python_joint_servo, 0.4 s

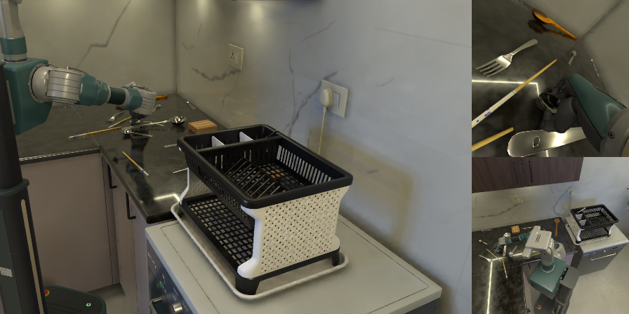R joints 68 24 -79 64 48 -51 40, 717 -67 -2, 0 1 -100, 99 17 0, 22, tips 17 21 107, 17 72 107, 7 44 66, -9 41 60, -21 41 54. Torso joints 721. Base. Camera -1141 -1055 761, 88 23 -41, 27 -96 4
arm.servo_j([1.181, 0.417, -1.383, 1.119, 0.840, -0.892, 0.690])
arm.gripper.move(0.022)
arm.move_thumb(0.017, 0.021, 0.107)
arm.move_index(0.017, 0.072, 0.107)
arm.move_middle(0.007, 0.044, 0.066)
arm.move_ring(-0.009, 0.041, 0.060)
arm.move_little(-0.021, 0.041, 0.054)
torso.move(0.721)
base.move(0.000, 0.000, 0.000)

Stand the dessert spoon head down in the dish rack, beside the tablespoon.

arm.servo_j([1.184, 0.414, -1.361, 1.043, 1.068, -0.794, 0.287])
arm.gripper.move(0.007)
arm.move_thumb(0.017, 0.024, 0.106)
arm.move_index(0.018, 0.068, 0.106)
arm.move_ring(-0.010, 0.041, 0.060)
